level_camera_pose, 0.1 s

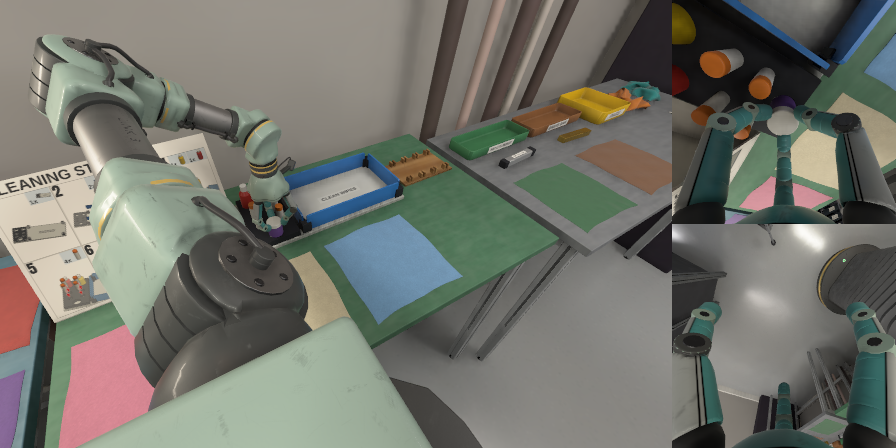R 465 277 -443, 0 100 0, -47 0 88, 142, tips 0 -82 147, 71 41 147, -71 41 147. L -157 545 558, 0 100 -1, 100 0 -3, 31, tips 0 21 146, 20 -12 146, -22 -13 146. Base. Head 62 45. Camera 618, 0 71 71, 100 0 0
R616569139500600500453500588142t500500500i500500500m500500500 L461636390500600499600500497031t500500500i500500500m500500500 B500500500 E500500

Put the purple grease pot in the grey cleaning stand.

L461637389500600499600500497016t500487494i485510493m516510492
